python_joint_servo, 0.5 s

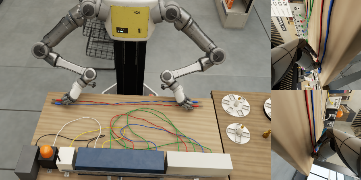R joints 23 56 -77 124 -17 -113 56, 443 -388 11, -2 -83 -56, 100 -2 0, 7, tips 16 32 134, 17 65 134, 7 47 79, -11 44 70. L joints 20 56 -74 124 -20 -110 53, 442 393 12, 1 83 -56, -100 0 -1, 9, tips 16 -34 134, 16 -71 136, 7 -47 80, -11 -43 71. Torso joints 751. Base. Camera 1385 50 1246, -65 0 -76, -3 100 3
right.servo_j([0.409, 0.975, -1.345, 2.161, -0.289, -1.973, 0.976])
right.gripper.move(0.007)
right.move_thumb(0.016, 0.032, 0.134)
right.move_index(0.017, 0.065, 0.134)
right.move_middle(0.007, 0.047, 0.079)
right.move_ring(-0.011, 0.044, 0.070)
left.servo_j([0.348, 0.982, -1.284, 2.163, -0.342, -1.922, 0.922])
left.gripper.move(0.009)
left.move_thumb(0.016, -0.034, 0.134)
left.move_index(0.016, -0.071, 0.136)
left.move_middle(0.007, -0.047, 0.080)
left.move_ring(-0.011, -0.043, 0.071)
torso.move(0.751)
base.move(0.000, 0.000, 0.000)

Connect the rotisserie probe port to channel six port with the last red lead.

right.servo_j([0.388, 1.018, -1.334, 2.164, -0.288, -1.929, 0.989])
right.gripper.move(0.000)
right.move_thumb(0.018, 0.055, 0.127)
right.move_index(0.020, 0.047, 0.128)
right.move_middle(0.007, 0.047, 0.072)
right.move_ring(-0.011, 0.044, 0.064)
left.servo_j([0.334, 1.021, -1.267, 2.155, -0.327, -1.873, 0.932])
left.gripper.move(0.004)
left.move_thumb(0.016, -0.037, 0.132)
left.move_index(0.017, -0.062, 0.134)
left.move_middle(0.007, -0.047, 0.079)
